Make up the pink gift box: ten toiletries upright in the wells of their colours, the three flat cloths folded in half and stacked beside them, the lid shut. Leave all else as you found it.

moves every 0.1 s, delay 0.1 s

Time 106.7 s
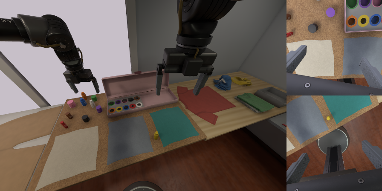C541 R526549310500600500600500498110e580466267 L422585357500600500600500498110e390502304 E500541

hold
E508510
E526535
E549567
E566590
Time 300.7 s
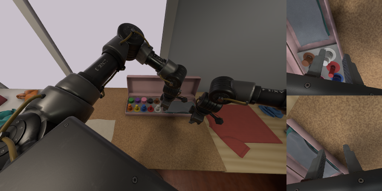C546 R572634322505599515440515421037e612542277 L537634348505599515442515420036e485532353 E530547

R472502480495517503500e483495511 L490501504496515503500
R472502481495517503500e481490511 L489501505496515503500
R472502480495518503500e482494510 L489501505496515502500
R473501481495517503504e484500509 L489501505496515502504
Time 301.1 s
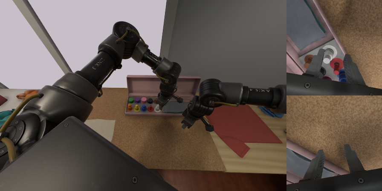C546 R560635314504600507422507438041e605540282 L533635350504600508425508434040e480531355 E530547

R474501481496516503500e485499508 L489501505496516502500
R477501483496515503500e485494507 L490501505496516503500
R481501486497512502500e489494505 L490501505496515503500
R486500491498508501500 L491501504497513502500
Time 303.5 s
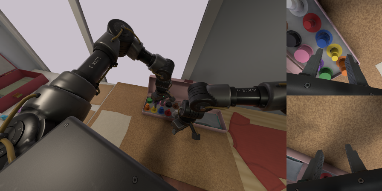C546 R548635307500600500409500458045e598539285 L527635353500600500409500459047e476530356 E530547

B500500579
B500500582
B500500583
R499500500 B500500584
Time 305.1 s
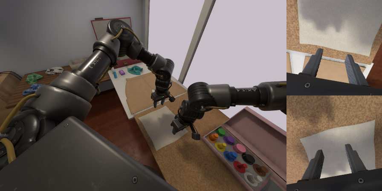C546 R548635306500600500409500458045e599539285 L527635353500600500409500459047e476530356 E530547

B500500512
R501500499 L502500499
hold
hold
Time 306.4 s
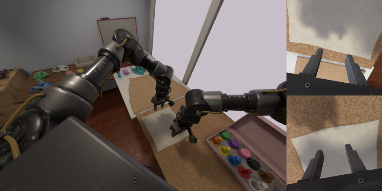C546 R549648306500600500409500459045e598550286 L528648353500600500409500459047e479543357 E530547

R501530499 L502530500e506523500
R501527498500501500500 L502527499
R501522499 L501522499
R500517499 L501517499
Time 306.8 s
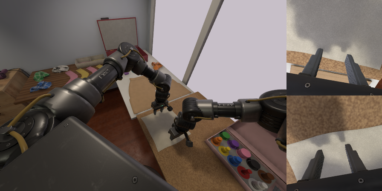C546 R549660306500600500408500460045e597559286 L529660353499600500409499459047e481552357 E530547

R500511500 L500511500
R500506500 L500506500
hold
hold
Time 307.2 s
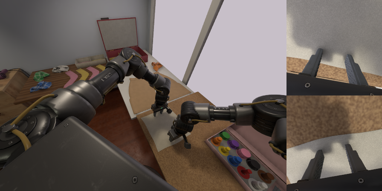C546 R549664306500600500408500460045e597562286 L529664352500600500409500460047e482555356 E530547

hold
hold
hold
L499499500
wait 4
R500501500 L500502500
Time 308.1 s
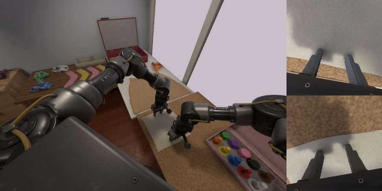C546 R549664306500600500408500460045e597562286 L529664352500600500409500459047e482555356 E530547

R500502500 L500503500
R500503500 L500503500
R500503500 L500503500
R500503500 L500503500500500500497
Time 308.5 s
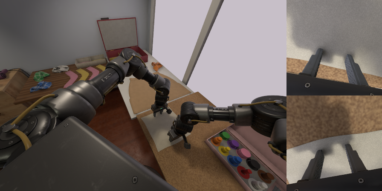C546 R549665306500600500408500460045e597562286 L529665353500600500409500459047e482555356 E530547

R500503500
L500503500500500500500
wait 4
R500503500500500500494 L500503500500500500495
hold
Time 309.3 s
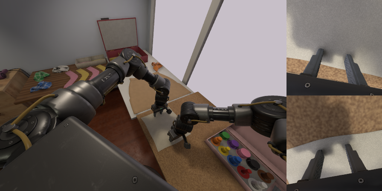C546 R550665306500600500408500460045e597562287 L529665353500600500409500459045e482556357 E530547

R500502500
hold
R501503500500500500496 L500503500499500500494
hold
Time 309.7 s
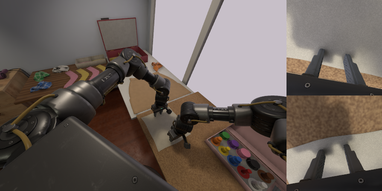C546 R549665306500600500408500460037e597562287 L529665353500600500409500459036e482556357 E530547

hold
L500503500500500500500
R501502500500500500493 L500503500500500500495
hold
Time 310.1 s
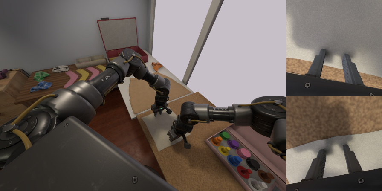C546 R550665306500600500408500460030e597562287 L529665353500600500409500459032e482556357 E530547

R501503500
hold
R501503500500500500496 L500503500500500500494
hold
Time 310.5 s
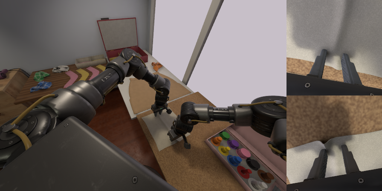C546 R550665306500600500408500460027e597562287 L529665353500600500409500459026e482556357 E530547

hold
hold
R501502500500500500493 L500503500500500500495
hold
R501503500
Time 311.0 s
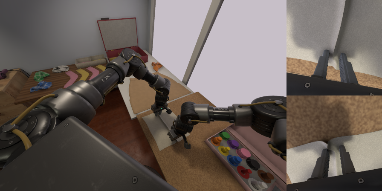C546 R550665306500600500409500460021e597562287 L529665353500600501409500459022e482556357 E530547

hold
R501503500500500500495 L500503500499500500495
hold
hold
hold
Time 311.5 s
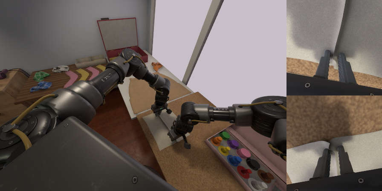C546 R550665306500600500409500460017e597562287 L529665353500600500409500459018e482556357 E530547

R500503500500500500495 L500504500500500500494
hold
L500503500
R501502500
R501503500499500500496 L500503500500500500496
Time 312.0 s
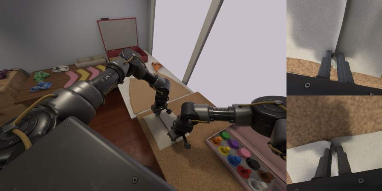C546 R549665306500600500409500460013e597562287 L529665353500600500409500459013e482556357 E530547

hold
hold
hold
R500502500500500500497 L500503500499500500497
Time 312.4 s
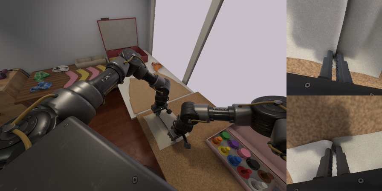C546 R550665306500600500409500460009e597562287 L529665353500600501409500459009e482556357 E530547

R500503500500500500497
R500503500500500500503 L500504500500500500503
hold
R500503500500500500495 L500503500500500500495
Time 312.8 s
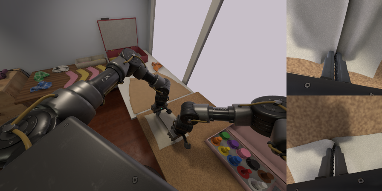C546 R550665306500600500409500460005e597562287 L529665353500600501409500459005e482556357 E530547

hold
hold
hold
hold
